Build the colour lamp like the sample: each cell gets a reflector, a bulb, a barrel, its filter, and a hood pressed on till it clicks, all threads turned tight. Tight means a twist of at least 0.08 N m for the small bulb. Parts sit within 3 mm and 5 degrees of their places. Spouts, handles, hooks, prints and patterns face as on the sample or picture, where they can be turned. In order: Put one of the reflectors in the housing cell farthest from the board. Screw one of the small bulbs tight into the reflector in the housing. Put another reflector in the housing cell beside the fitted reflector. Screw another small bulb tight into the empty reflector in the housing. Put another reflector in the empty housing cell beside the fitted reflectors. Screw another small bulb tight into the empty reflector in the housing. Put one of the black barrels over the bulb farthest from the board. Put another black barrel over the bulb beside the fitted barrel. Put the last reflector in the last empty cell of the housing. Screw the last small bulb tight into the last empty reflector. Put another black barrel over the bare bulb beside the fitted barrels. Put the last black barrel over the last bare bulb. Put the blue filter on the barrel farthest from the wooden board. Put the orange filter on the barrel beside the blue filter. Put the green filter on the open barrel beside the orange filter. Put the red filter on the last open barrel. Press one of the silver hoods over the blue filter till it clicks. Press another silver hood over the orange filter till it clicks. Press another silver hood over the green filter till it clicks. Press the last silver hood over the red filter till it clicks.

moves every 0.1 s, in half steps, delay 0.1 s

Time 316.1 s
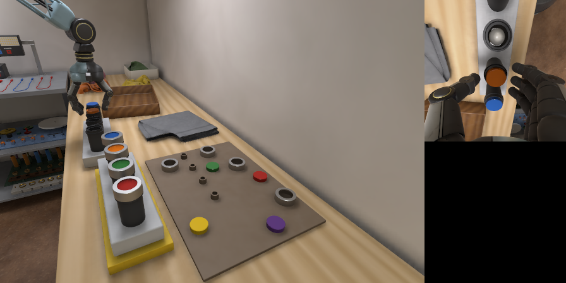C528 R385582474495600498410494458066t500455676i530543678m500544678r470543678e332444402

R571456470500486500500
R591472460500482500500
R602488454500480500500
R606500452500478500500
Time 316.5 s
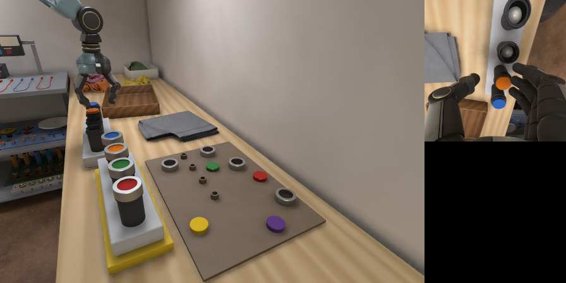C528 R398574468495600498414495449066t500454676i530544678m500544678r470544678e339437399

R606508452498478500500
R606516452498478498500
R604520452500478498500
R604520452500478500500e577500510
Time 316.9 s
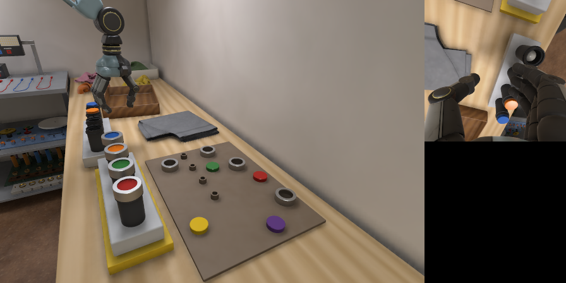C528 R420575458495600497423494436066t500454676i530544678m500544678r470544678e353435401

R604522452500478500500e581504511
R604526454498480498500e579508511
R602526454500480498500e577512512
R602528454500478498500e577514510
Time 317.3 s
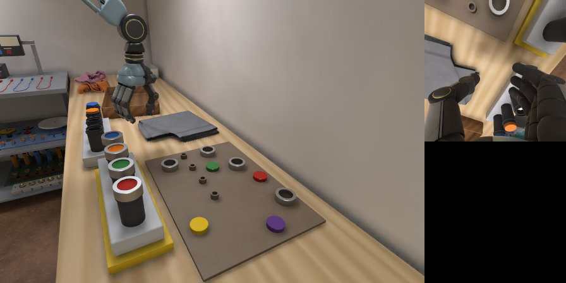C528 R441580449496600496434494425066t500454676i530544678m500544678r470544678e369436404

R602528454500478498500
R602530454500478500500
R602530454500480500500
R602532452500480498500m500501500
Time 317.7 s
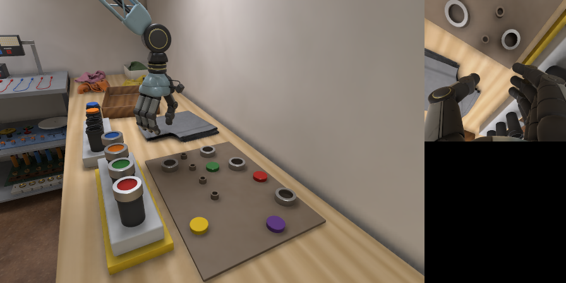C528 R462586439496600496447495415066t500454676i530544678m500544678r470544678e386439406

R600532455500480498500
R600532455500478498500
R600536453500478498500
R600540453500480498500
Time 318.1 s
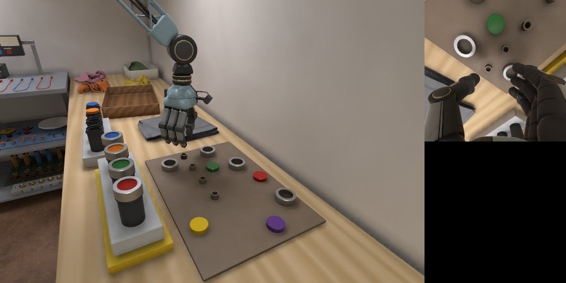C528 R483592429497600495461495408066t500454676i530544678m500544678r470544678e403445406

R593542458500482498500e586536487
R582542464500484500500
R558538472500488500500
R533530484500492498500
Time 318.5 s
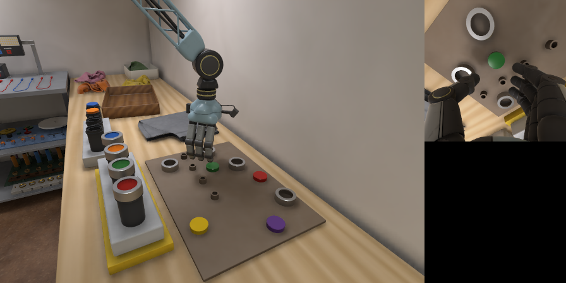C528 R502601421498600495473494404066t500454676i530544678m500544678r470544678e421453404

R513520494
hold
hold
hold
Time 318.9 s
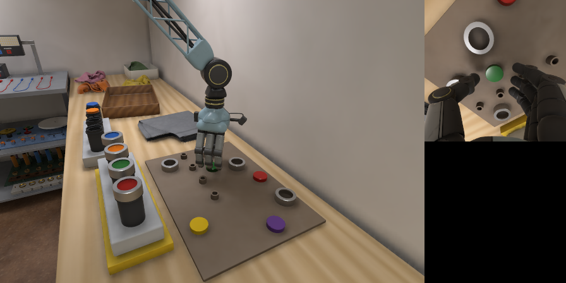C528 R507606418499600495477494403066t500454676i530544678m500544678r470544678e426457404

hold
R500514498t500501500i500499500m500499500r500499500
R498526498t500504500i500496500m500496500r500496500
R498532498t500505500i500495500m500495500r500495500
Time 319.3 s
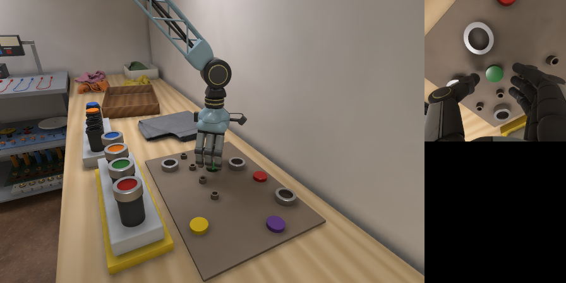C528 R507606418499600495477495403066t500454676i530544678m500544678r470544678e426457404

R498528500m500495500
R500518500t500504499i500498500m500499500r500499500
R500510502t500501500i500499500m500499500r500499500
Rm500499500
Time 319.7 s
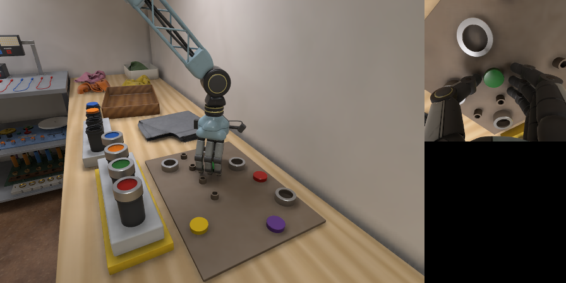C528 R506612418499600495477495403057t500459676i530539678m500539678r470539678e427460405

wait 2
Rt500503500i500496500m500497500r500497500
Rt500506500i500493500m500494500r500493500
Rt500510500i500490500m500491500r500490500
R498504498t500505500i500495500m500495500r500495500
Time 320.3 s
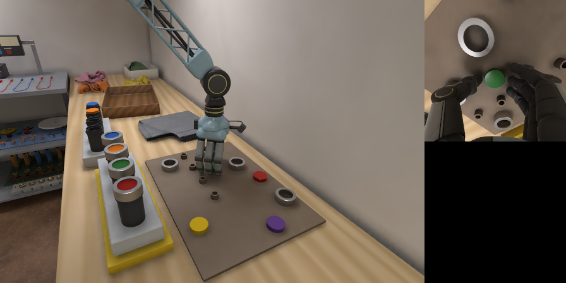C528 R507612418499600495477495403052t500461676i530536678m500536678r470536678e428460405

Rt500505500i500495500m500495500r500495500
Rt500502500i500499500m500499500r500499500
Rt500506499i500498500m500498500r500498500
Rt500509498i500497499m500496499r500497499
Rt500510497
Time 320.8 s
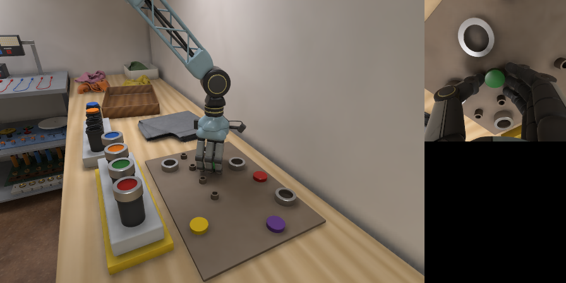C528 R507612418499600496477496403042t500466676i530529678m500532678r470529678e428460404

Rt500510498i500496499m500493499r500496499
Rm500492498
hold
Ri500498500m500490498r500498500
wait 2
R498492500
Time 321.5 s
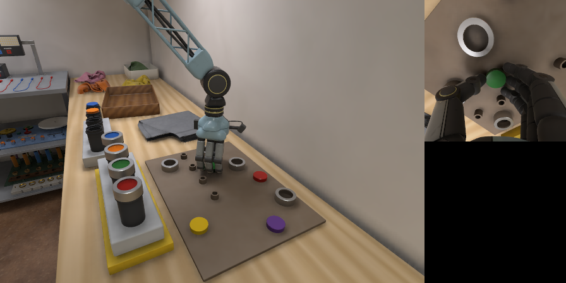C528 R507612418499600495477495403040t500469675i530524677m500533678r470524677e427461405

R494476501
R477452506500504500500
R457434512500510500500i500499500m500488498r500499500
R435430521500516500500
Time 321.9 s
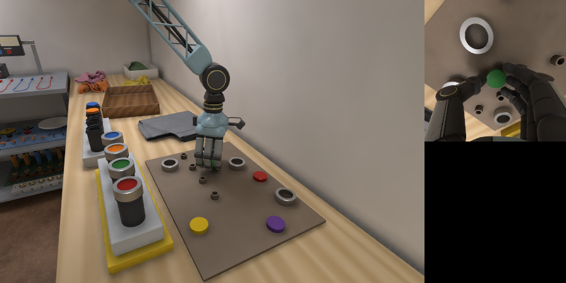C528 R505608419499600495476495403040t500470675i530523677m500533679r470524677e425457404

R416438527500520502500
R403450531500522502500e416452503
R398458532498522502500m500490498e416458503
R397466532498524500500t500506499r500501500
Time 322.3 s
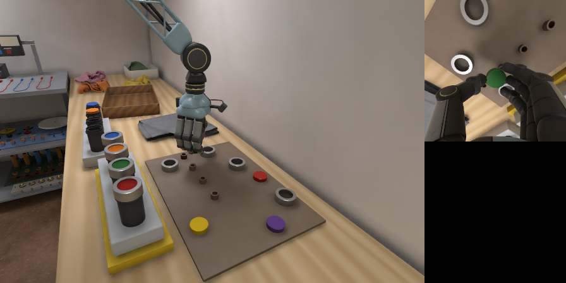C528 R489595424498600496463495407040t500470675i530523677m500533679r470523677e409446404

R396472534500524500500t500505499i500501500
R394476535500524502500m500491497
R396474534500524502500t500504499
R394476533500524502500m500490497
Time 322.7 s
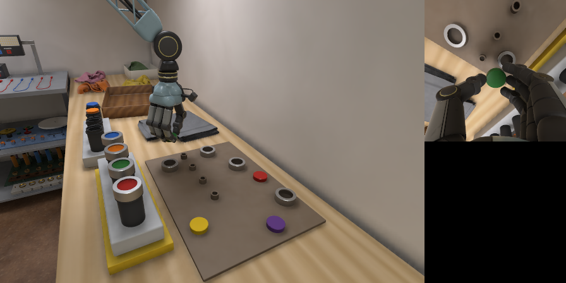C528 R467588431498600496448495415040t500469676i530523677m500533679r470524677e391439404

R394476533500524500500t500505499m500489498
R394476533500524502500t500507499i500499500
R394478533500524502500t500508498m500489498r500499500
R396476536500524502500
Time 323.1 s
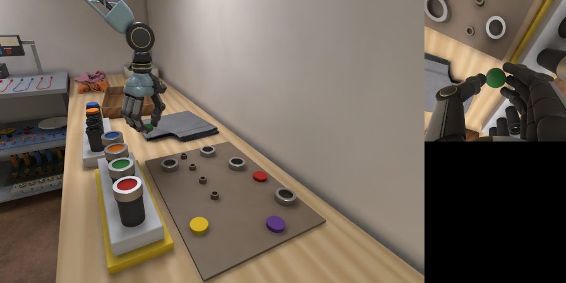C528 R445583438497600497434495425040t500469676i530523677m500533679r470524677e372435403

R394478533500524500500t500507498m500490498e422486480
R394480533498524500500t500505499i500501500m500491498r500501500
R392482533500522502500t500504500
R392484535500524502500t500503500m500492498r500502501
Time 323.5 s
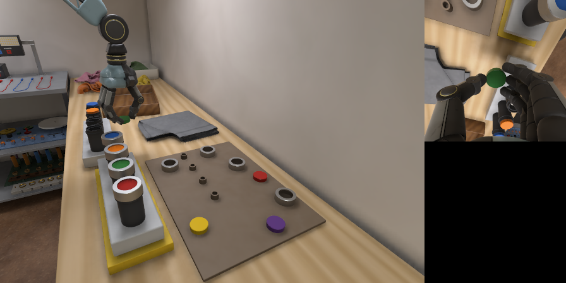C528 R424579445497600497422495438040t500469676i530523677m500533679r470523677e356432399

R394488533500524500500i500501500
R403496531500522500500t500503499
R418504528500518502500t500503499i500502501m500493499r500501500
R446512518500512502500t500502499m500494499r500501500
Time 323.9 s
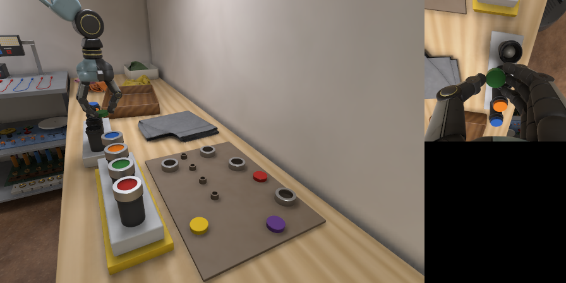C528 R402576452496600498412495452041t500468676i530524677m500533679r470525678e340432395

R470516509500506502500
R487512502t500504499m500493498
R498504502502502500500t500505499i500499500m500492498r500499500
Rt500507499
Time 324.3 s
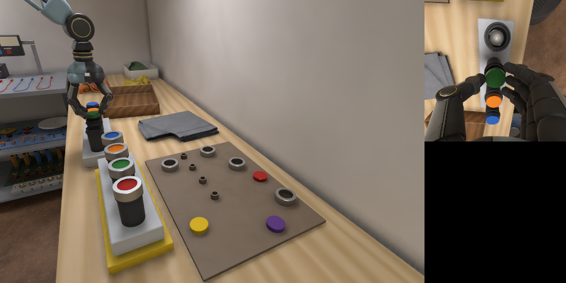C528 R394579454495600497410494457041t500467676i530525678m500532679r470526678e335434395

Rt500507498i500498499m500492498
hold
Rt500505499i500500499m500493499
Rt500504499i500501500
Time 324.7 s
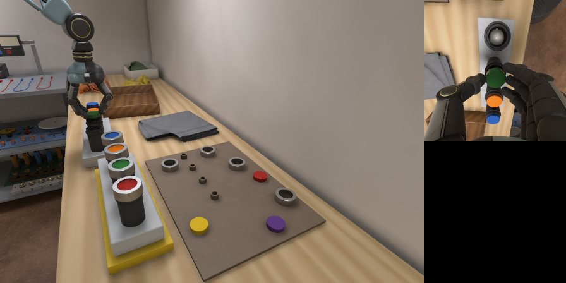C528 R394579455495600498409495458040t500468676i530524677m500533679r470525678e335434395

Rt500503499
Rm500492498
Rr500501500
Rt500505499m500491498r500500499
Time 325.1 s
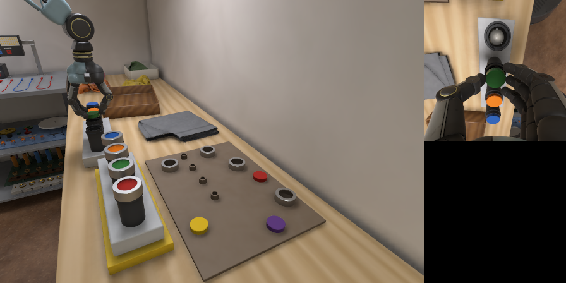C528 R394579455495600498409495458041t500468676i530524677m500533679r470525678e335434395

R498506500500500502500t500506499i500499500r500499500
R498512500t500508498m500491498
R500516502r500499500
R500514502500500502500t500507498
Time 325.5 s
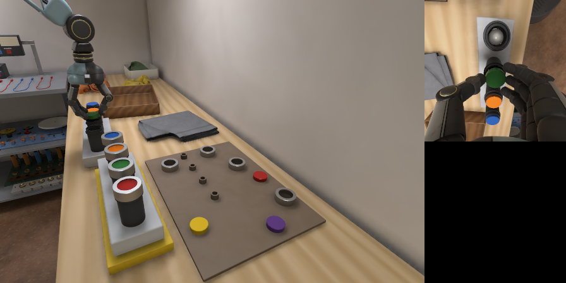C528 R394580454495600498409494458040t500468676i530524677m500532679r470524677e335434395

R500512500t500505499m500492498
R502510498i500501500r500501500
R500508498t500504499m500493498
R500508500
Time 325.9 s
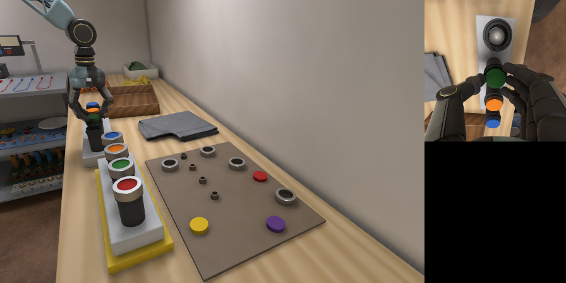C528 R394583455494600498409493458040t500468676i530523677m500533679r470524677e336436397

hold
Rt500506499i500499500m500490498r500499500
Rt500508499i500498500m500489498r500498500
Rt500508498m500488498
Rm500490498
Rt500506499m500491498r500501500
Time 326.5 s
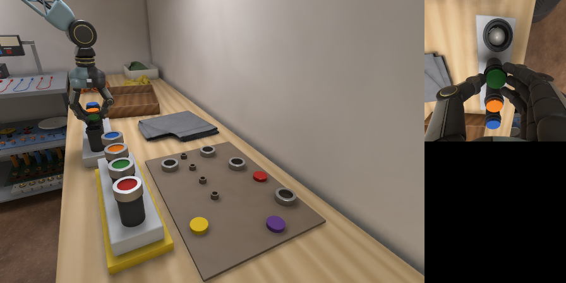C528 R394583455494600498409493458040t500469676i530523677m500533678r470523677e336436397

Rt500503499i500501500m500493499r500501500
R498504500t500501500m500498500
Rt500499500m500500501
R498502500m500501500
Rt500499500i500501500r500501500
Ri500502500m500501499r500502500
Rt500497500i500504500m500503500r500504500
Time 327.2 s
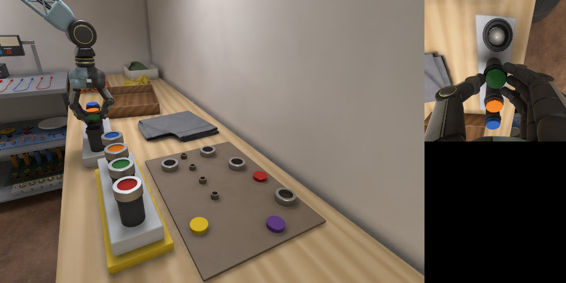C528 R394583455494600498409493458044t500467676i530523677m500535679r470524677e336436397

Rt500493500i500509501m500506500r500509501
Rt500488500i500513501m500508500r500513501
Rt500487500i500515501m500510500r500514501
Rt500493500i500511500m500506500r500510500
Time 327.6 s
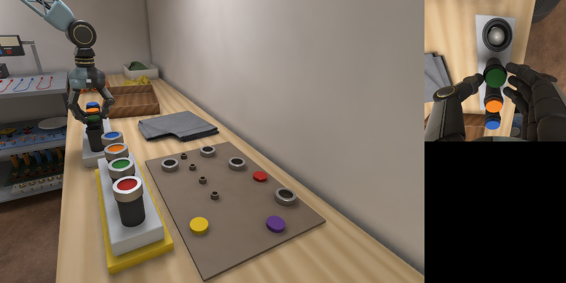C528 R394583455494600498409493458055t500461676i530532678m500540679r470532678e336436397

Rr500506500
R502498500m500500499
R504488499t500499500i500502500r500502500
R513476496m500499500
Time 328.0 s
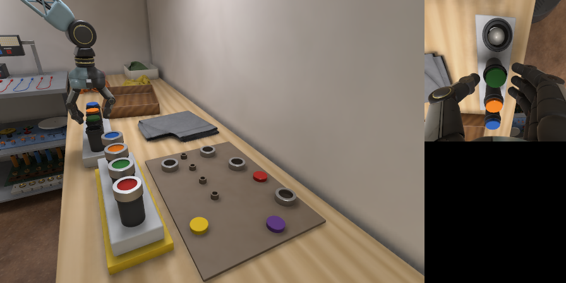C528 R394583455494600498409493458067t500455676i530542678m500545678r470542678e336436397

R537464486
R567462478r500501500
R599468469
R621478461498500500500e571488511
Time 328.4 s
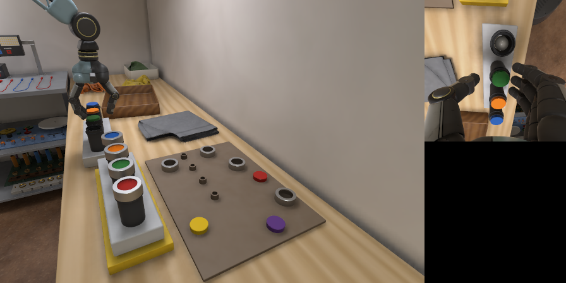C528 R401577452494600498409493458067t500454676i530543678m500545678r470543678e340433395

R632490459e582494517
R636498458
R636504458500500498500
R634508458
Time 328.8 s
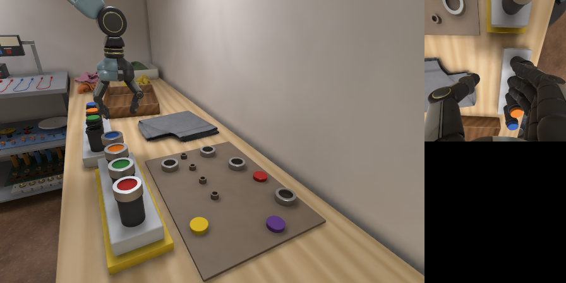C528 R427574444493600497410493458067t500454676i530543678m500544678r470544678e356431399

R632510457
R634512456
R634514456
R632516457
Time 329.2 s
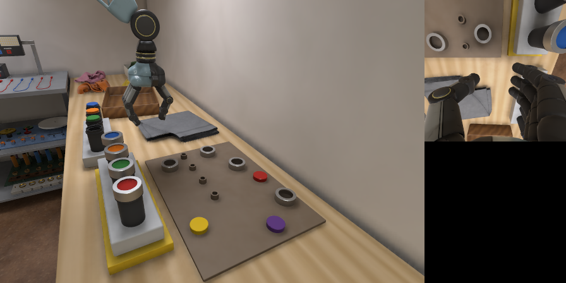C528 R455576435494600497410493458067t500454676i530543678m500544678r470544678e374435403

R632518457
R632518457
R632518457500500498500
R632520457e604540497
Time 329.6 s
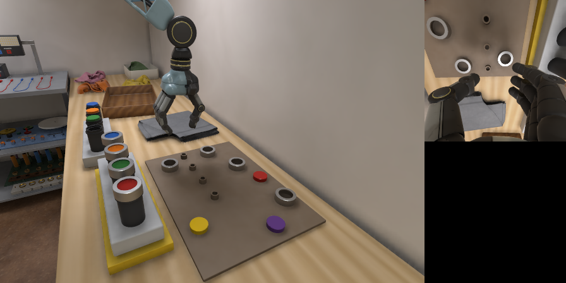C528 R482580426494600497410493458067t500454676i530543678m500544678r470544678e395443406

R632524457
R632526457
R630532459
R628536458
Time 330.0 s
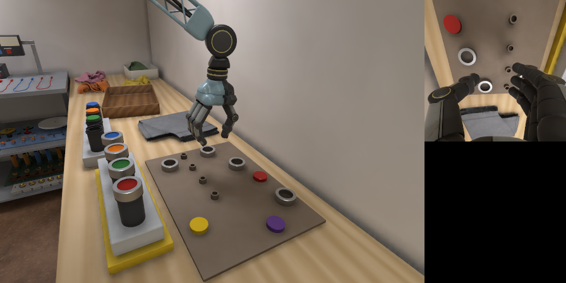C528 R509585417494600497410493458067t500454676i530543678m500544678r470544678e417453406

R626544458
R619552461
R599560469
R573564477
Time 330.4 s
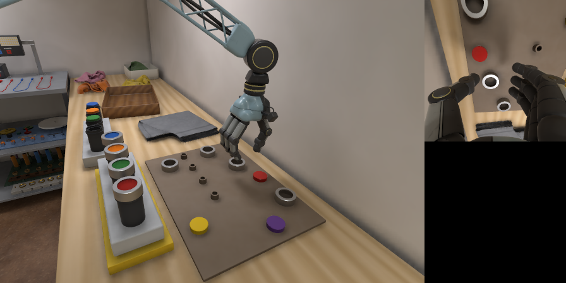C528 R535593409494600497410493458067t500454676i530543678m500544678r470544678e439468402

R541554487
R517538495501500496500
R504518503
hold
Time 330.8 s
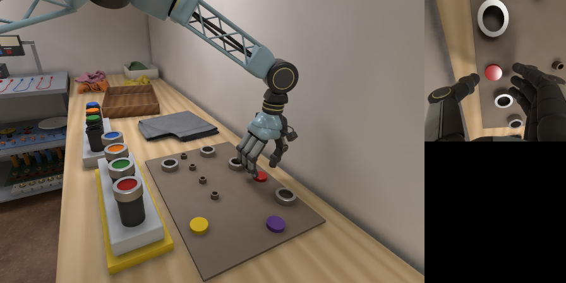C528 R546605405494600497410493458067t500454676i530543678m500544678r470544678e449479399

hold
hold
hold
hold
R498514498t500502500i500498500m500498500r500498500
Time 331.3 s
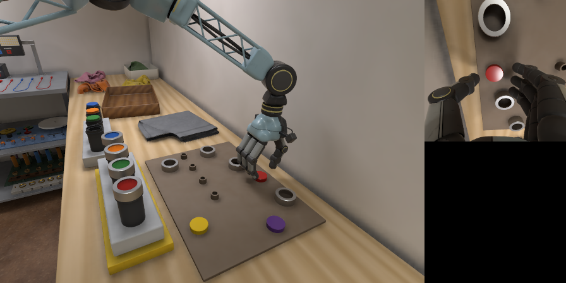C528 R546605405495600497410494458067t500454676i530543678m500544678r470544678e448479399

R498528498t500505500i500495500m500495500r500495500e509510496
R498534498m500495500e511514496
R500528500t500503500i500499500m500498500r500499500
R498518500t500506499i500497499m500497499r500497499
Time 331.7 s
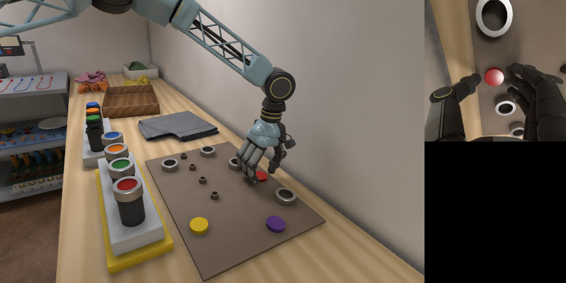C528 R546610405495600497410494458059t500458676i530540678m500540678r470540678e450481399

R500510500t500502500i500499500m500499500r500499500
R500504500t500501500m500499500
Rt500499500
hold
hold
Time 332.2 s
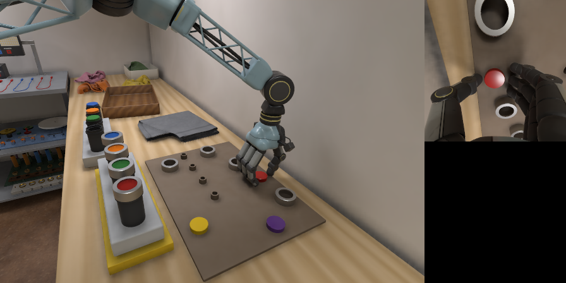C528 R546612405496600498409495458055t500460675i530539678m500539678r470539678e450483399

Rt500503500i500497500m500496500r500496500
Rt500507501i500493500m500493500r500493500
Rt500510501i500490500m500490500r500495500
Rt500505500i500495500m500495500r500495500
Rt500505500i500495500m500495500r500495500
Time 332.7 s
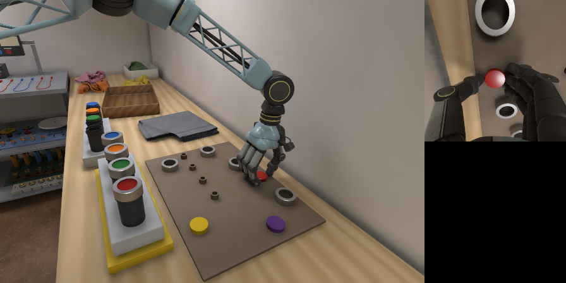C528 R546612405496600498409495458043t500465676i530531678m500532678r470533678e450483399

Rt500503499i500499500m500498500r500499500
Rt500507498i500498499m500497499r500499499
Rt500510497i500497499m500495498r500498499
Rt500511497i500497499m500494498r500497499
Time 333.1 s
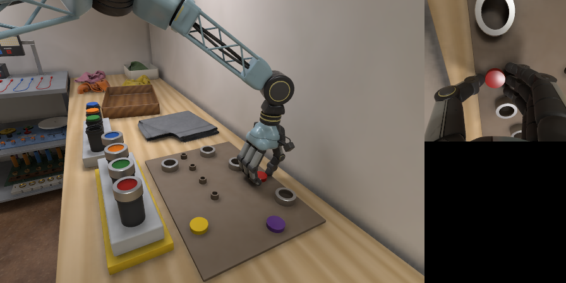C528 R546612405496600498409495458042t500466676i530528678m500532678r470530678e450483399

Rm500492499
Ri500498500r500498500
Rm500490498
Rt500507499m500489498r500498500
Rt500508499i500499500
hold
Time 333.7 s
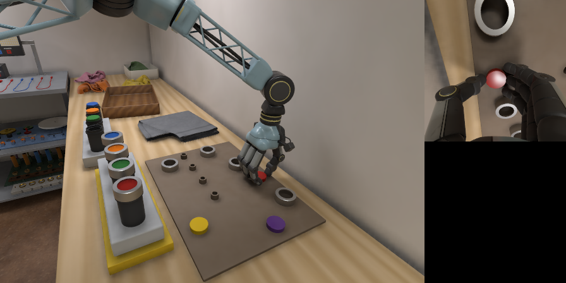C528 R545612405495600497410494458041t500469675i530525677m500533679r470527677e450483399

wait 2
R496490499
R490474500
R473448505t500508498i500498500m500487497r500499500
R449430511
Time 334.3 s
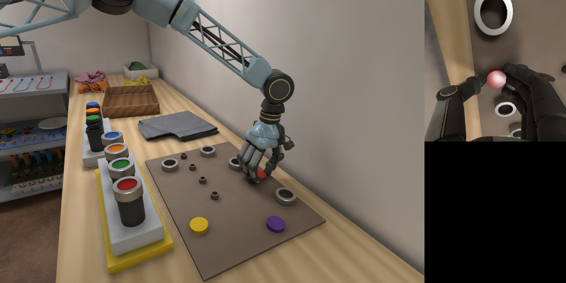C528 R545610405495600497410495458041t500470676i530525677m500534679r470526677e449481399

R417422519
R390426522
R375436526t500506499i500501500m500489498
R369446529t500505499m500490498r500501500
